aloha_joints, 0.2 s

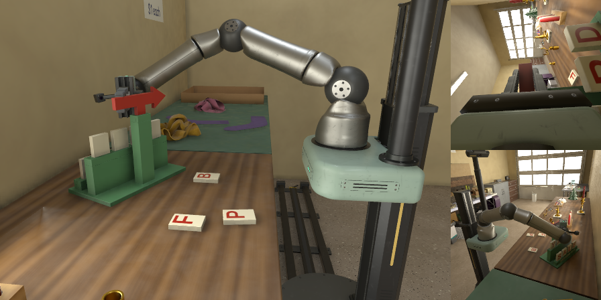R joints 26 64 40 73 51 84 -32, 626 170 241, -23 97 0, -1 0 -100, 29. Torso joints 457. Base. Camera 275 971 374, 10 -95 -30, -99 -11 0
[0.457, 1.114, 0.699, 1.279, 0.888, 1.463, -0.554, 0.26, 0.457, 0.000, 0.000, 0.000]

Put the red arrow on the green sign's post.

[0.456, 1.124, 0.696, 1.278, 0.884, 1.461, -0.562, 0.00, 0.457, 0.000, 0.000, 0.000]
